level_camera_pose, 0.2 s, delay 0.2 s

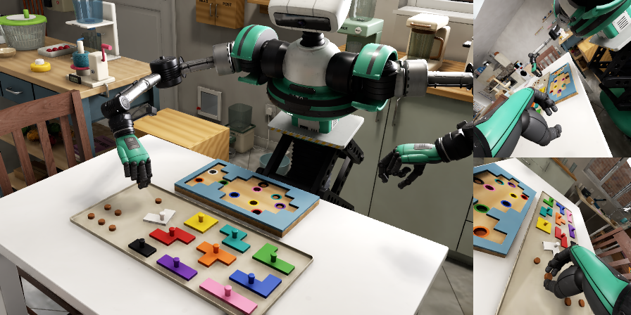R -252 673 1142, -1 100 0, 59 0 -81, 11, tips 15 33 125, 23 59 126, 6 60 126, -9 40 63, -22 39 57. L 413 573 1010, -27 96 10, 89 28 -37, 26, tips 15 -26 124, 23 -67 125, 6 -67 125, -10 -40 67, -21 -39 60. Base. Camera 737, 1 46 89, 100 -3 0
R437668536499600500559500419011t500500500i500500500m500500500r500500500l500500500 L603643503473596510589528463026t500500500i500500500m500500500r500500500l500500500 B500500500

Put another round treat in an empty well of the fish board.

R463665539500600500564500423000t500503499i500499499m500497498 L603643502474596510589528463026
